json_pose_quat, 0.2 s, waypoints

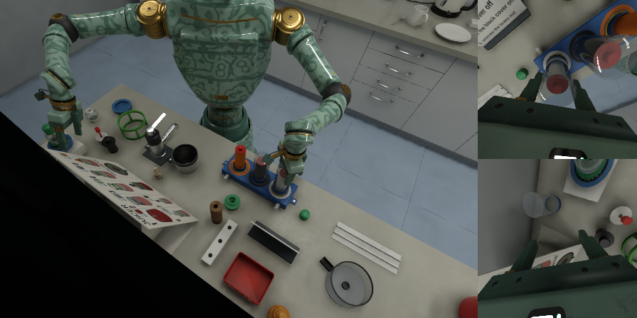R 482 -481 178, 32 -15 -93, -94 0 -33, 80. L 552 249 143, 0 -1 -100, -97 -24 1, 57. Base. Camera 1021 99 898, -57 -1 -82, -5 100 3
{"right": {"position": [0.482, -0.481, 0.178], "rotation": [0.064, -0.686, 0.704, -0.171], "gripper": 0.080}, "left": {"position": [0.552, 0.249, 0.143], "rotation": [0.007, 0.788, -0.616, 0.004], "gripper": 0.057}, "base": [0.000, 0.000, 0.000]}

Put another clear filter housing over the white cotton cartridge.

{"right": {"position": [0.482, -0.480, 0.178]}, "left": {"position": [0.552, 0.250, 0.142], "rotation": [0.007, 0.788, -0.616, 0.009], "gripper": 0.072}}
